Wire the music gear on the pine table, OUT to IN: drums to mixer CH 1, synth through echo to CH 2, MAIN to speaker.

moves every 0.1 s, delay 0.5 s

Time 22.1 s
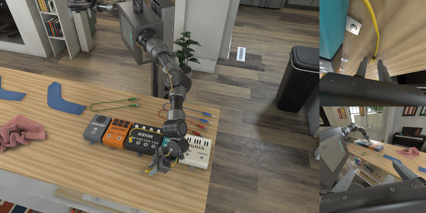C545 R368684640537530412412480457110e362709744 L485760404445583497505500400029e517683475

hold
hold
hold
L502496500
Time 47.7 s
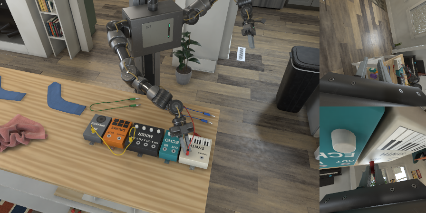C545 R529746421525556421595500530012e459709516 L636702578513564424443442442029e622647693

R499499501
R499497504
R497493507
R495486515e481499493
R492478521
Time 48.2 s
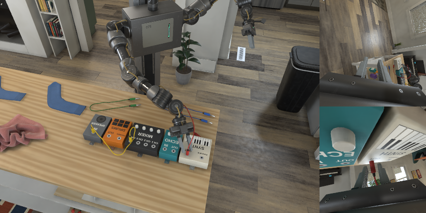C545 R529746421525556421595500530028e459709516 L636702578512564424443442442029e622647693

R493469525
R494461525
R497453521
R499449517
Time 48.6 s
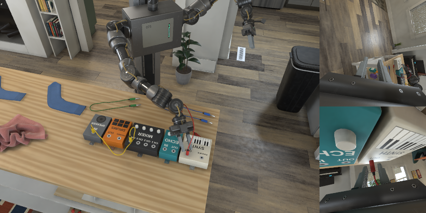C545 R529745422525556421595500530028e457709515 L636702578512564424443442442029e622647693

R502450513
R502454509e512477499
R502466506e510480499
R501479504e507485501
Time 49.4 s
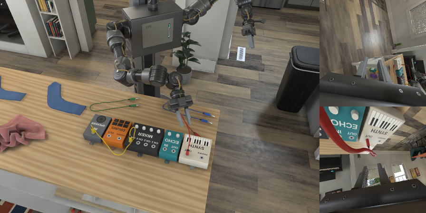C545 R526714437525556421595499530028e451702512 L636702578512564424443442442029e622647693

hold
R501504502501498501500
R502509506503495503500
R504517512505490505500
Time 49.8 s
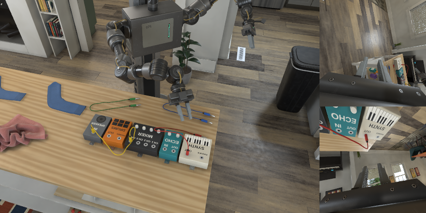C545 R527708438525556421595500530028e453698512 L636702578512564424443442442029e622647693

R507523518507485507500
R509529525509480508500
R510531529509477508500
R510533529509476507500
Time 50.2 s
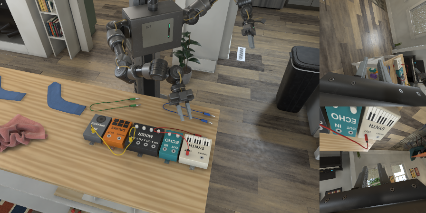C545 R527709438525557422595500531028e453698512 L635702578512564424443442442029e622647693

R509535527508475506500
R508537522507475504500
R507540519506474502500
R508538513504477500500
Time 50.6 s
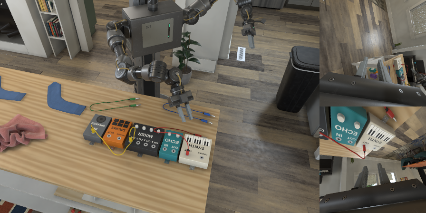C545 R529717445534566433587504549028e453700512 L635702578512564424443442442029e622647693

R509537509503480499500
R511533505502485499500
R511528501501490499500
R509519499501494500500
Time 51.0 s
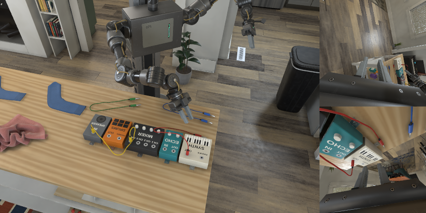C545 R533732456548575455565504576028e451706513 L636702578512564424443442442029e622647693

R505511499
R503504499500499500500
hold
hold
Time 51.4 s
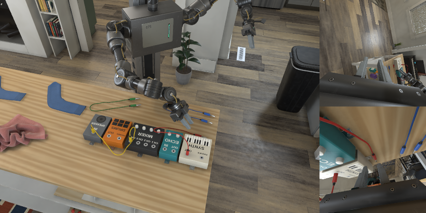C545 R537747460558577473541500591028e451711514 L635702578512564424443442442029e622647693

hold
R504505499
R509511497
R514518495
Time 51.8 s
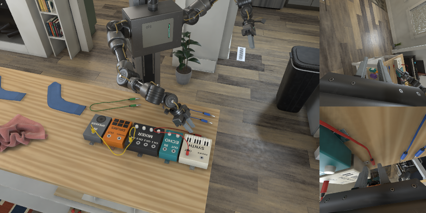C545 R540752460560577477536499593028e453711514 L636702578512564424443442442029e622647693

R515519494499500499500
R511515495
R506509497
R502503499500501500500
hold
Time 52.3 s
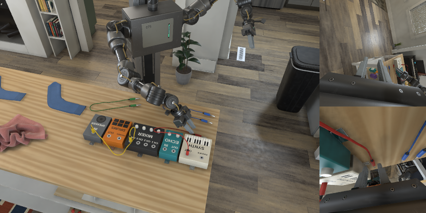C545 R541754459560577477536500593028e455711515 L635702578513564424443442442029e622647693

hold
hold
R500500500500500500472
hold
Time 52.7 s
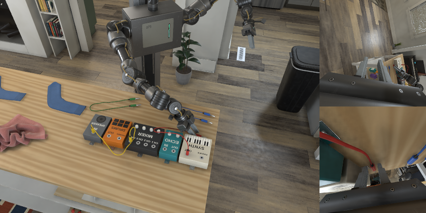C545 R546760457560576477536500593028e461711517 L636702578512564424443442442029e622647693

hold
hold
hold
hold
hold
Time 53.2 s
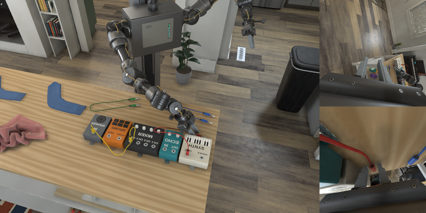C545 R546761457560577477537500593028e461711517 L636702578512564424443442442029e622647693

hold
R497495501
R494490502
R488482503499499500500
R484474504496497502500
R480466502490492505500
R480461499484486509500
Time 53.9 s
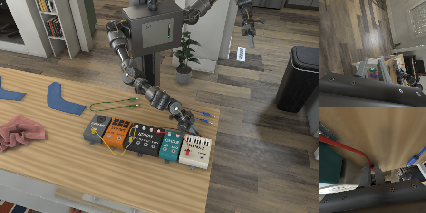C545 R546761457560577477537500593012e461711517 L635702578512564424443442442029e622647693

R481459493477480513500
R484459490472475517500
R484460487469473521500
R483460486469472523500
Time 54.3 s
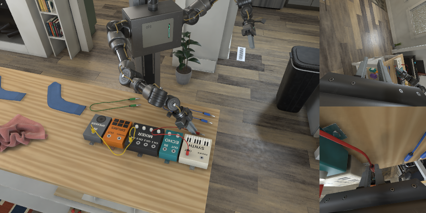C545 R542754458560577476535502594012e455712515 L636702578512564424443442442029e622647693

R480461483470472524500
R478465481471472525500
R474469477472472527500
R471472475473472528500
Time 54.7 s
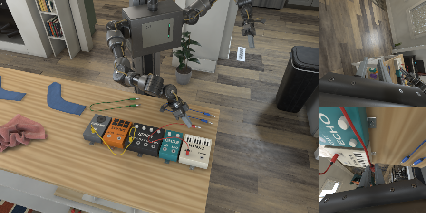C545 R535738456554577467508534594012e449703512 L635702578512564424443442442029e622647693

R469475474473473529500
R468478473474473531500
R467485472476474532500
R467493473477475532500
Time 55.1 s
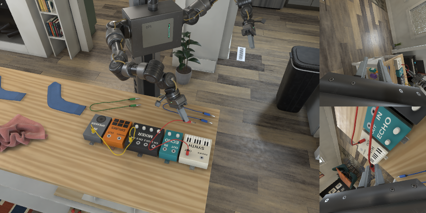C545 R527723450544577453458564565012e446689510 L636702578512564424443442442029e622647693

R472509477480478529500
R479523482484482525500
R487538488489487519500
R494545495492492513500
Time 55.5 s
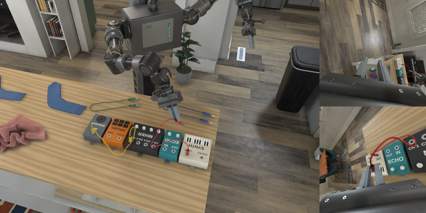C545 R515713439534573440417553518012e441678509 L635702578512564424443442442029e622647693

R498542499495496507500
R500533500498497504500
R500520500
R500512500
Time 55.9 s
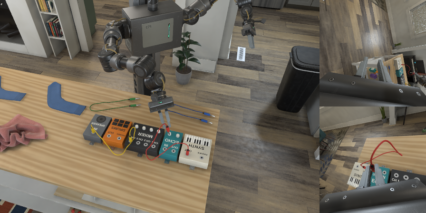C545 R504715430525567430403515479012e434677509 L635702578512564424443442442029e622647693

hold
hold
hold
hold
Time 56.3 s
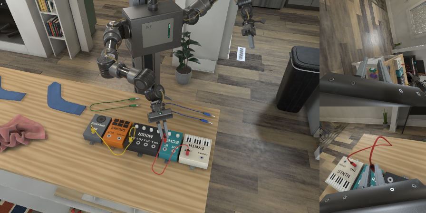C545 R502731428523564427404500471012e431686508 L636702578512564424443442442029e622647693

R499500500
hold
R500501500
R500503501
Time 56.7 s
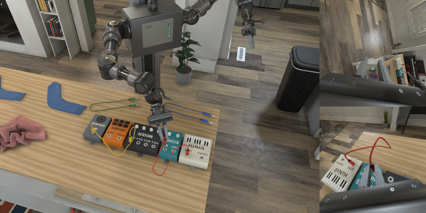C545 R502734428523565427405500470012e431687508 L636702578512564424443442442029e622647693

R500507501
R499511501
R499515500
R500517500
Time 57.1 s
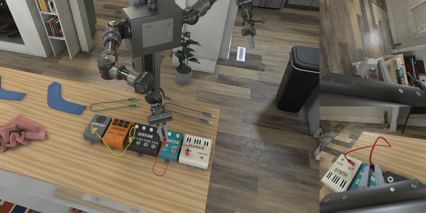C545 R502734428523565427405500470012e431687508 L635702578512564424443442442029e622647693

R500518500
R500518501
R500520501
R500520501
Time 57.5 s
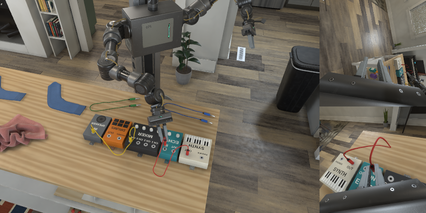C545 R502737428523565427405500470012e431689508 L636702578512564424443442442029e622647693

R500522500
hold
R499514501
R499504501e503496500
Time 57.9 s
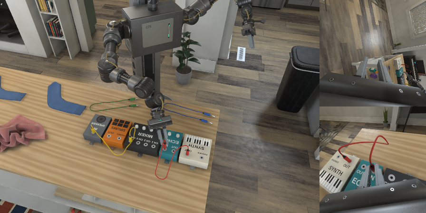C545 R502742428523564426404500470012e430692508 L635702578512564424443442442029e622647693

R499500500e504493500
R500499500
R500499500501500501500
hold
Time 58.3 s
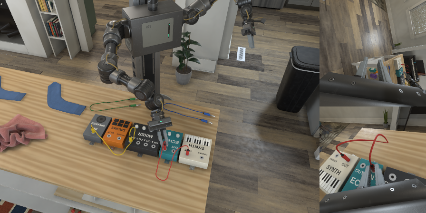C545 R502745428523563426404500471013e430694508 L635702578512564424443442442029e622647693

hold
hold
hold
hold
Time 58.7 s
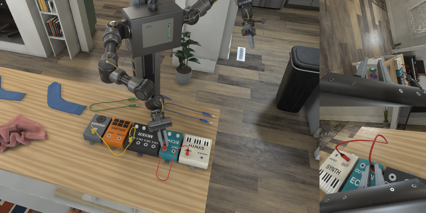C545 R502745428523564427405500470012e430693508 L636702578512564424443442442029e622647693

R499498500
hold
hold
R499498501500500500516
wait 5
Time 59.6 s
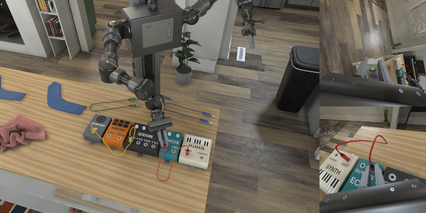C545 R502745428523565427405500470012e431693508 L636702578512564424443442442029e622647693

R500499501
R499495504
R497489509
R495482516
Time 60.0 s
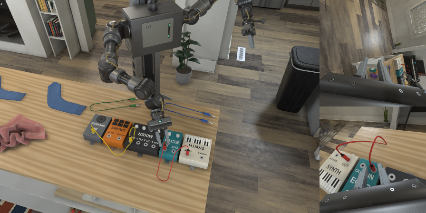C545 R502744428523565427405500470028e430692508 L635702578512564424443442442029e622647693

R496476523501502498500
R501472530504505493500
R509472535508509486500
R520475539513515478500
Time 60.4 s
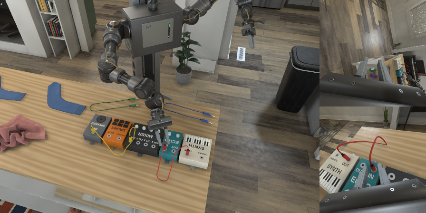C545 R502743429523565427405500470028e430692508 L635702578512564424443442442029e622647693

R529482541517520472500e517495499
R536492542521524469500e523491501
R537502542524526467500e520485501
R536513541525527468500e518492501
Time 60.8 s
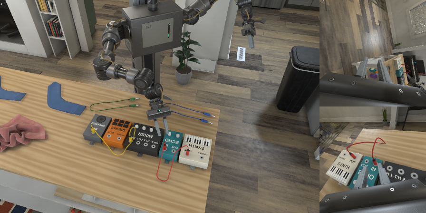C545 R501734439524565428404507474028e425688508 L635702578512564424443442442029e622647693

R535519540526528469500e519508500
R536524541527529470500e520516501
R537522541527529471500e520517501
R538516543528529473500e522516503
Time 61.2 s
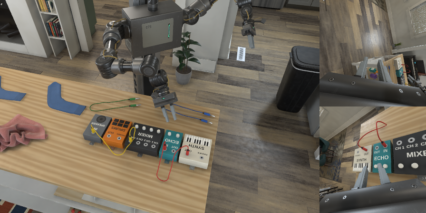C545 R513728455532571437412546508028e430685508 L635702578512564424443442442029e622647693

R539513545530529474500e523517503
R540510545530529475500e524514505
R539513543530528477500e525518507
R536514536529526480500e522523507
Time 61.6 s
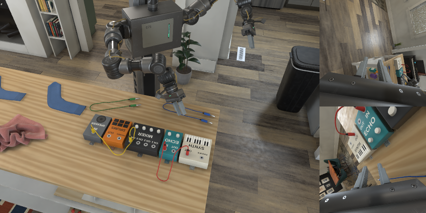C545 R527735472541576449449565557028e438687508 L635702578512564424443442442029e622647693

R531520526527523483500
R525522514522519487500
R517521505516513491500
R510516501510508494500
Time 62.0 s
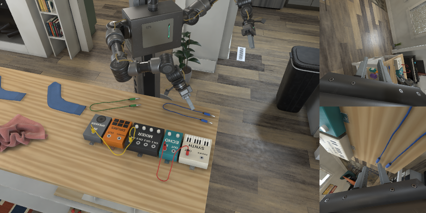C545 R543741490550578462500544590028e447693510 L636702578513564424443442442029e622647693

R505510499505505497500
hold
hold
hold
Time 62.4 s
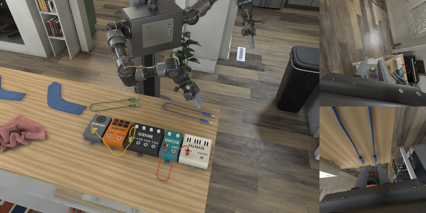C545 R555748499557577473534508594028e455703513 L636702578512564424443442442029e622647693

R504506498
R510512497500500499500
R515519495
R516520494
